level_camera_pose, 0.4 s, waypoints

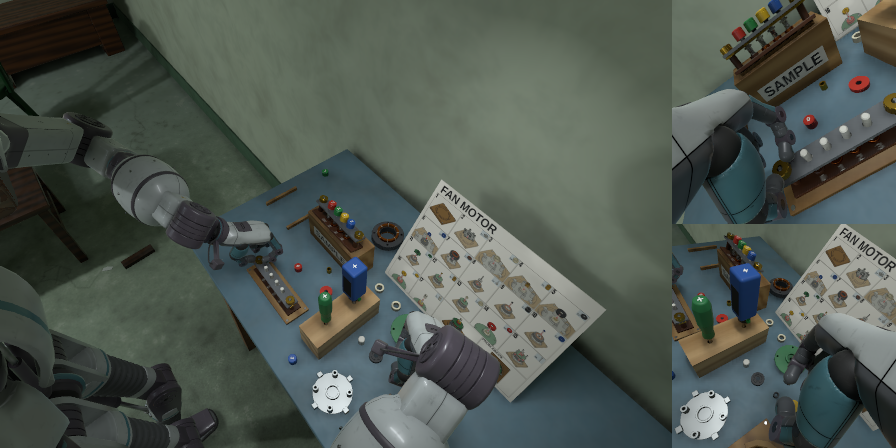R 101 798 298, -29 95 -10, 31 20 93, 8, tips 24 38 133, 26 78 136, 9 54 92. L -218 949 628, 0 100 1, -80 1 -59, 0, tips 14 -42 133, 37 -69 135, 9 -56 87. Base. Camera 999, -1 79 62, 100 2 0
R525700324471595490531520593008t500500500i500500500m500500500 L445737407500600501420501441000t500500500i500500500m500500500 B500500500

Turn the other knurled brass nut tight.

R525700325471595490531520593008m500500499 L446737407500600501419500442007t502505500i498493500
